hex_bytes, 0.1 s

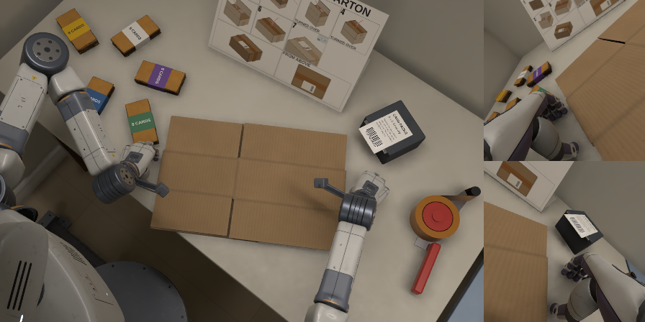R 299 1302 366, 0 100 0, 58 0 82, 55, tips 15 12 125, 21 82 126, 4 82 125, -12 83 122, -27 85 110. L -236 1302 432, 0 100 0, -24 0 -97, 55, tips 15 -12 125, 21 -82 126, 4 -82 125, -12 -82 122, -27 -85 110. Base. Camera 1317, 0 94 33, 100 0 0

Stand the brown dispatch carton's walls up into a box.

81A7EC7FF8008008006C78008008008008008008008008008008008008008008008127FD7FF8008008006D6800800800800800800800800800800800800800800800800800800
